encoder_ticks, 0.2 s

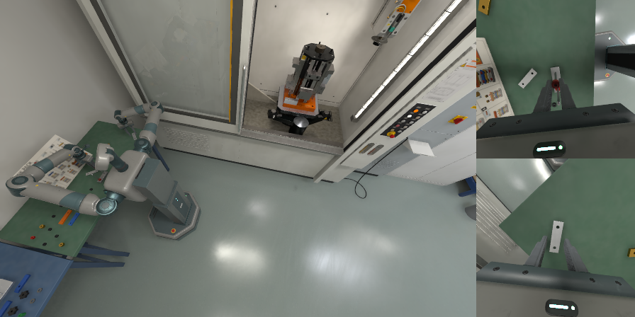R joints 98 83 -104 111 -92 84 -104, 466 -537 45, 0 0 -100, 74 68 0, 44. L joints 113 5 -109 102 -70 70 0, 502 -80 137, 0 0 -100, -100 1 0, 19. Torso joints 686. Base. Camera -731 395 1460, 5 -52 -85, -98 -18 5
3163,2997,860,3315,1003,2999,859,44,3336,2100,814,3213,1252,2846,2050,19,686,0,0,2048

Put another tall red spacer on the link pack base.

3164,2996,861,3315,1004,3001,859,44,3326,2096,796,3217,1239,2828,2054,11,685,0,0,2048
